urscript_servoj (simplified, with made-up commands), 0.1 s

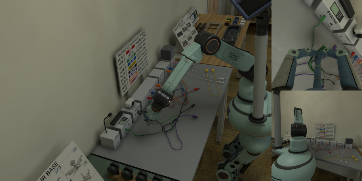R joints -46 43 91 131 -40 -17, 483 364 927, 44 -15 -89, 12 -97 22, 1, tips 0 -7 133, 6 4 129, -8 8 133. Torso joints 303. Base. Camera -65 1486 1977, 40 -73 -55, -90 -42 -9
servoj([-0.8032, 0.7424, 1.5950, 2.2875, -0.6939, -0.2910])
rq_move(253)
set_thumb([0.000, -0.007, 0.133])
set_index([0.006, 0.004, 0.129])
set_middle([-0.008, 0.008, 0.133])
set_torso([0.303])
set_base([0.000, 0.000, 0.0000])

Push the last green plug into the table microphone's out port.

servoj([-0.8206, 0.8708, 1.4056, 2.2901, -0.6908, -0.4163])
rq_move(255)
set_thumb([0.000, 0.003, 0.125])
set_index([-0.001, -0.001, 0.123])
set_middle([0.005, -0.003, 0.121])
